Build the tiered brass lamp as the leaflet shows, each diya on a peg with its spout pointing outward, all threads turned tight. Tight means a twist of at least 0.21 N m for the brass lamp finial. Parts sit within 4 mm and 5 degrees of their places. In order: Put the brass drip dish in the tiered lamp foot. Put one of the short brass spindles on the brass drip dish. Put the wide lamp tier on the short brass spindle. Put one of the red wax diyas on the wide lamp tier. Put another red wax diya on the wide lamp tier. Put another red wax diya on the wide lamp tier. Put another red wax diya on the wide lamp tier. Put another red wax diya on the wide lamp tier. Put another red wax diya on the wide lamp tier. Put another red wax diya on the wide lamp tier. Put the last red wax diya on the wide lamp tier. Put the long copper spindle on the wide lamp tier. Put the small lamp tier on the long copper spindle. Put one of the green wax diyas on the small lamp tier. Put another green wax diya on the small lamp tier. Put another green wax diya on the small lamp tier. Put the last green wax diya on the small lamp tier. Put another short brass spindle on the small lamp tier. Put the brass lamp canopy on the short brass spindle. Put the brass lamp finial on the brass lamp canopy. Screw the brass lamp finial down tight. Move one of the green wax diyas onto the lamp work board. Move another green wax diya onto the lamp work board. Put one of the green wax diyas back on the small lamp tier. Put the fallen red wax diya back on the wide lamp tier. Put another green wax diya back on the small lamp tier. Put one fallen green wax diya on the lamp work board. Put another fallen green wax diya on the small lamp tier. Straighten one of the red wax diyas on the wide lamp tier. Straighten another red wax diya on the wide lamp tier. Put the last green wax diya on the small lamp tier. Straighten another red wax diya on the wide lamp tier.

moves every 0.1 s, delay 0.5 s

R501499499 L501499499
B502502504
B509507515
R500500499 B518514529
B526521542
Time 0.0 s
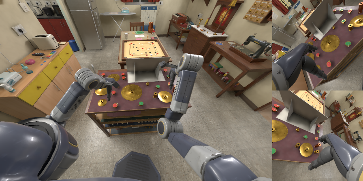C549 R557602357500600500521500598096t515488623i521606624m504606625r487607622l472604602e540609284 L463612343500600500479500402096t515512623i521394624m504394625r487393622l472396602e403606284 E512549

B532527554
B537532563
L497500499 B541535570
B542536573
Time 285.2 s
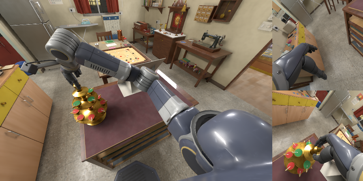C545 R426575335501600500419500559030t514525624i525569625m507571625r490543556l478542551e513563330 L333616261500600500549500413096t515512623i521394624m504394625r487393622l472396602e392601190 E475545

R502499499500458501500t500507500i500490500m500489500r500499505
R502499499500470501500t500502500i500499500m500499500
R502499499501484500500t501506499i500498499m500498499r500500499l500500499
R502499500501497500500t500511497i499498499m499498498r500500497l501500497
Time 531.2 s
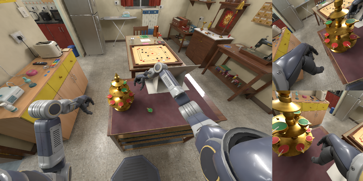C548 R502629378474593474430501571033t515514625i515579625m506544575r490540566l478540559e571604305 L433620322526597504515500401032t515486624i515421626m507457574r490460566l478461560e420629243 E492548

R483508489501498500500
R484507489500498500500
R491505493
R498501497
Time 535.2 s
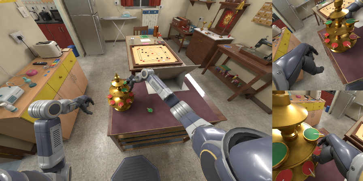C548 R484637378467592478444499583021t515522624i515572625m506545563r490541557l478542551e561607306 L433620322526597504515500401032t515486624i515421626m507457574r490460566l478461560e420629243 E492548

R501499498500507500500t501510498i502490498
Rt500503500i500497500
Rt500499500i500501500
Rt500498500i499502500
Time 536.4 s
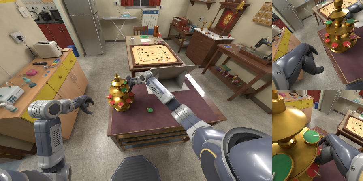C548 R484637377464592485461500592028t515517624i515577625m506545564r490543556l478541551e563609303 L433620322526597504515500401032t515486624i515421626m507457574r490460566l478461560e420629243 E492548

Rm500500502r500500502
hold
Rr500499501l500500502
R501498500r500499501
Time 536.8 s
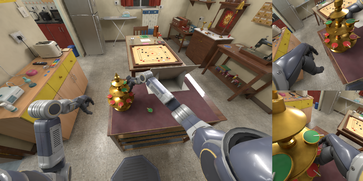C548 R484637377464592485460500592030t515515624i515578625m506543573r490541563l479539556e563609303 L433620322526597504515500401032t515486624i515421626m507457574r490460566l478461560e420629243 E492548

R503492502
R507485504r500500501l501500501
R515481508501499499500
R523481510502498497500
R530481505502498495500
R534481496502498495500
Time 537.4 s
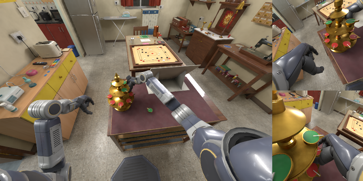C548 R484636378464592485460500592031t515515624i515578625m506543574r490540565l478539559e563609304 L433620322526597504515500401032t515486624i515421626m507457574r490460566l478461560e420629243 E492548

R538482485502500495500
R540483476502501495500e527505485
R541484473502500495500e528505483
R543484474502500494500
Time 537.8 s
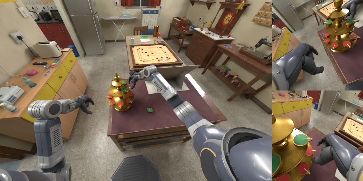C548 R491629381467593486459499591031t515515624i515578625m506543574r490540566l479539560e565606306 L433620322526597504515500401032t515486624i515421626m507457574r490460566l478461560e420629243 E492548

R545485480502500494500
R547486487502499494500
R548488494502498494500
R549489500502497495500e521491492
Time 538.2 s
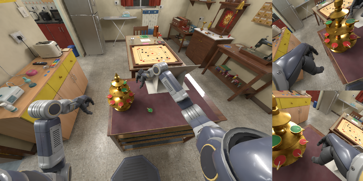C548 R510621373475596490459499591031t515515624i515578625m506543574r490540566l479539560e577607300 L433620322526597504515500401032t515486624i515421626m507457574r490460566l478461560e420629243 E492548

R549490504502497495500
R547490506502497495500
R538492505502498496500
R527494503501498497500
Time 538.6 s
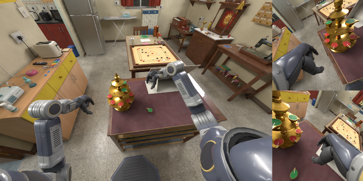C548 R528615368483598493458499591031t515515624i515578625m506543574r490540566l479539560e584608295 L433620322526597504515500401032t515486624i515421626m507457574r490460566l478461560e420629243 E492548

R514497501
R504498500
hold
hold
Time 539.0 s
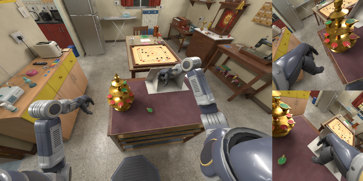C548 R549611370490599496454499589031t515515624i515578625m506543574r490540566l479539560e592605292 L433620322526597504515500401032t515486624i515421626m507457574r490460566l478461560e420629243 E492548

hold
hold
hold
hold
hold
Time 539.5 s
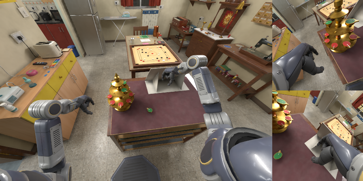C548 R554610371492600496453500588031t515515624i515578625m506543574r490540566l479539560e595603291 L433620322526597504515500401032t515486624i515421626m507457574r490460566l478461560e420629243 E492548

L512501496500504501500t500501500i500499500
L526502491500508501500e504502498
L539502487500512502500
L547503485500515502500
L551505486500517502500
L551506488500517502500
L552507492501516502500
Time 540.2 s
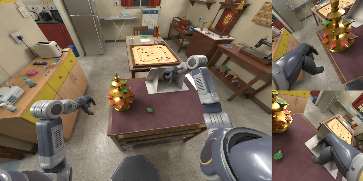C548 R554610371492600496453500588031t515515624i515578625m506543574r490540566l479539560e595603291 L437621321525597503511500401033t515486624i515420626m507457574r490460566l478461560e421629243 E492548

L552509496501515501500e500498512
L551511501500515500500
L550512505500515500500
L549514510500514499500
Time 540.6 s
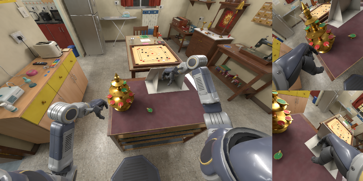C548 R554610371492600496453500588031t515515624i515578625m506543574r490540566l479539560e595603291 L457622316522598497488500401033t515487624i515420626m507457574r490460566l478461560e424631243 E492548

L548516515500513498500
L546517519500512498500
L544517521500511498500
L543517523499511497500e507485535
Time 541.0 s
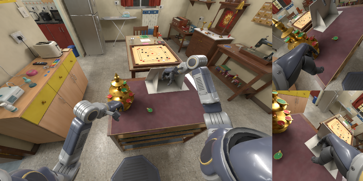C548 R554610371492600496453500588031t515515624i515578625m506543574r490540566l479539560e595603291 L479627315518598493466500406034t515487624i515420626m507457574r490460566l478461560e425630248 E492548

L544517523499511497500e511483536
L543517524500511498500e516483534
L542518524500510498500e521483531
L535523526500508497500
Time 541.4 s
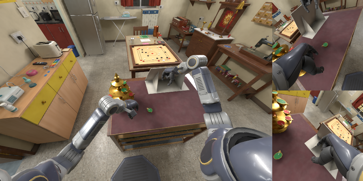C548 R554610371492600496453500588031t515515624i515578625m506543574r490540566l479539560e594603291 L500634321518598489448499415034t515487624i515420626m507457574r490460566l478461560e425626261 E492548

L525528528500507497500
L511527524
L500521518
R498499498 L496512510
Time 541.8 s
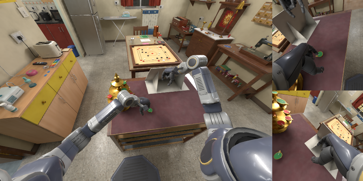C548 R554610371492600496453500588031t515515624i515578625m506543574r490540566l479539560e594603291 L520642331517597484434499425034t515487624i515420626m507457574r490460566l478461560e431619277 E492548

hold
hold
L499499500500500500500
hold
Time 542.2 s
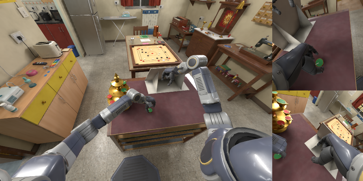C548 R554610370492600496453500588031t515515624i515578625m506543574r490540566l479539560e594603291 L529654341517597481427500431034t515487624i515420626m507457574r490460566l478461560e439614285 E492548

L499499499
L499500498
L499505498
L500511497
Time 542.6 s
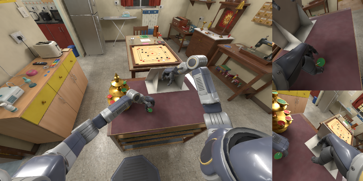C548 R554610370492600496453500588031t515515624i515578625m506543574r490540566l479539560e594603291 L529656343518597482428500431034t515487624i515420626m507457574r490460566l478461560e440614285 E492548

L500513497
L500512499
L499507499
hold
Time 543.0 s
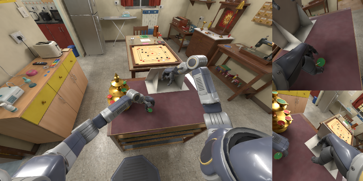C548 R554610370492600496453500588031t515515624i515578625m506543574r490540566l479539560e594603291 L529656343518597482428500431034t515487624i515420626m507457574r490460566l478461560e440614285 E492548

L499499499
Lt500496500i500504500
Lt500495500i500505500
Lt500495500
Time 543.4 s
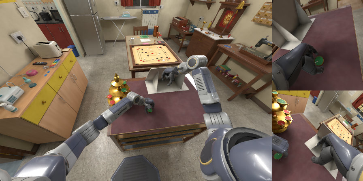C548 R554610370492600496453500588031t515515624i515578625m506543574r490540566l479539560e594603291 L529662342518597481428500431034t515487624i515420626m507457574r490460566l478461560e441615284 E492548

Lt500496500i500505500
Lt500496500i500505500
Lt500496500i500505500
Lt500496500i500505500
Lt500499500i500502500
